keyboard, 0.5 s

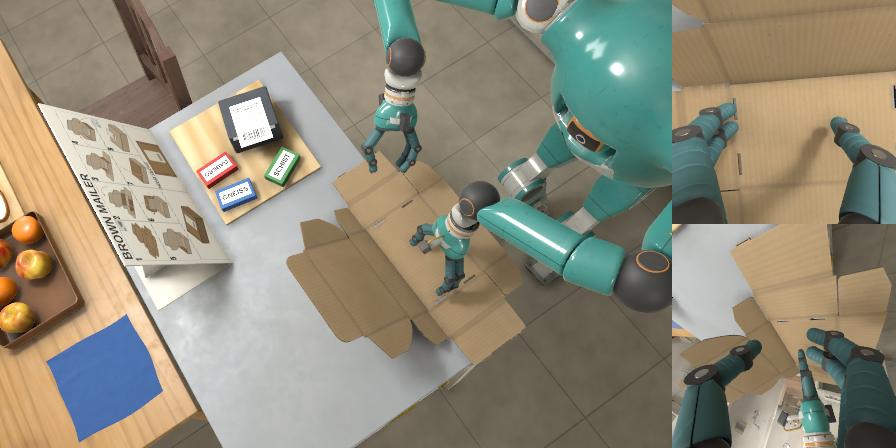R 18 1123 566, -16 82 -55, 91 34 24, 50, tips 0 -34 146, 12 33 147, -12 33 147. L 100 1198 365, -33 92 -22, -46 5 89, 105, tips 0 62 146, 12 -60 147, -12 -60 147. Base. Camera 2018, -8 93 36, 100 8 0

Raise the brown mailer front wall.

R> d116 f46 s39 i16 q7 j11 L> d1 f9 w4 i9 q2 l13 z21 thumb 0 4 -1 index 0 -4 0 middle 0 -4 0
